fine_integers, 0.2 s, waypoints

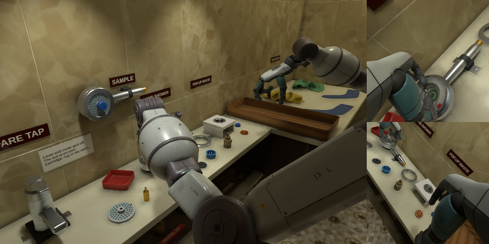R 549 -329 1000, 2 -2 -100, 94 34 1, 51, tips 22 5 154, 23 97 146, 9 54 93. L 824 170 854, -7 0 -100, -90 44 6, 18, tips 24 -31 133, 25 -83 136, 8 -54 84. Camera 226 749 1348, 55 -73 -39, -80 -60 -2
54856,-32926,100031,17886,25478,-126,5059,2167,475,15361,2284,9716,14575,875,5432,9301,82401,16974,85443,16394,-26153,-588,1762,2419,-3070,13336,2550,-8345,13561,837,-5397,8441

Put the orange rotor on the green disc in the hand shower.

56428,-32986,97832,15668,26793,-117,4149,2167,1275,15061,2394,9399,13726,878,5431,9289,82329,17044,86443,16733,-25932,-576,1896,2419,-3055,13337,2524,-8584,13561,837,-5397,9141
